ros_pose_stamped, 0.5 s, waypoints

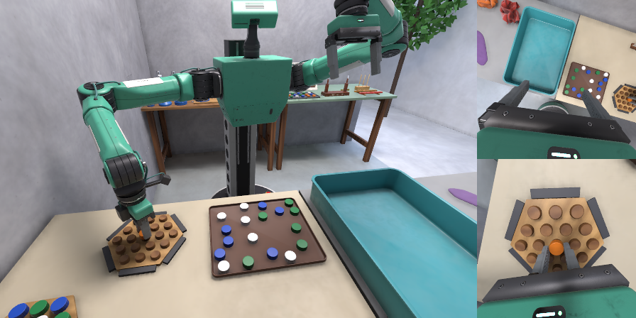R 569 -521 821, -1 0 -100, 87 49 -1, 30. L 620 58 1230, 39 1 -92, -4 -100 -3, 110. Base. Camera 1081 -391 1313, -83 26 -50, 30 95 -1
right_pose: {position: {x: 0.5692, y: -0.5212, z: 0.8207}, orientation: {x: -0.504, y: -0.864, z: 0.003, w: 0.004}}
right_gripper: {position: 0.0296}
left_pose: {position: {x: 0.6203, y: 0.0583, z: 1.2304}, orientation: {x: -0.980, y: 0.020, z: -0.197, w: 0.010}}
left_gripper: {position: 0.1100}
base: {forward: 0.0000, left: 0.0000, turn_left: 0.000}

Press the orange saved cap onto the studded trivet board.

right_pose: {position: {x: 0.5692, y: -0.5212, z: 0.8047}, orientation: {x: -0.504, y: -0.864, z: -0.001, w: 0.004}}
right_gripper: {position: 0.0000}
left_pose: {position: {x: 0.6202, y: 0.0586, z: 1.2302}, orientation: {x: -0.980, y: 0.020, z: -0.197, w: 0.010}}
base: {forward: -0.0001, left: -0.0001, turn_left: 0.000}
